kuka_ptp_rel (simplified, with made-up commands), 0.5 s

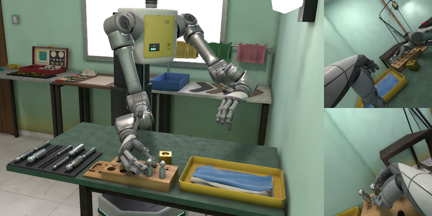R joints 21 -4 44 87 2 -28 58, 672 -552 847, 91 15 -38, 17 -99 1, 33, tips 15 26 134, 26 75 136, 7 75 135, -11 43 71. L joints 53 1 -34 65 69 -46 -39, 716 -213 928, 13 -48 -87, -24 84 -49, 93, tips 10 4 133, 25 -106 136, 6 -106 136, -11 -107 132. Torso joints 768. Base. Camera 1356 -1152 1303, -69 66 -28, 69 73 2

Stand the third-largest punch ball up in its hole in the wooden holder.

R: PTP_REL {A1 -4.98, A2 1.19, A3 -4.57, A4 6.05, A5 -2.70, A6 -4.46, A7 7.53}
R: GRIP(35.3)
R: SET_thumb({thumb_x -0.2, thumb_y -1.1, thumb_z 0.0})
R: SET_index({index_x -1.0, index_y 2.1, index_z 0.0})
R: SET_middle({middle_x 0.0, middle_y 2.1, middle_z 0.0})
L: GRIP(93.9)
